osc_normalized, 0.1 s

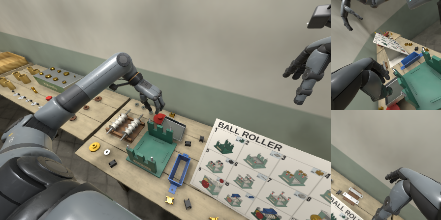R 521 -123 1227, 1 0 -100, 100 0 1, 96, tips 17 -13 122, 29 106 123, 6 107 125, -18 107 121. L 489 280 993, 2 -13 -99, -7 99 -14, 19, tips 16 -29 123, 25 -65 125, 6 -65 125, -13 -40 67. Base. Head 27 44. Camera 123 37 1419, 64 32 -70, 45 -89 0

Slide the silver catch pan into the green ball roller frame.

[0.000, 0.000, 0.000, 0.000, 0.000, 0.000, -1.00, 0.000, 0.000, 0.000, 0.000, 0.000, 0.000, 0.000, 0.000, 0.000, 0.000, 0.000, 0.000, 0.050, -0.016, -0.037, 0.028, 0.004, -0.001, 0.57, 0.002, -0.021, 0.001, 0.001, 0.013, -0.001, 0.000, 0.011, -0.002, 0.000, 0.000, 0.000, 0.000, 0.000, 0.000, 0.000, 0.000]
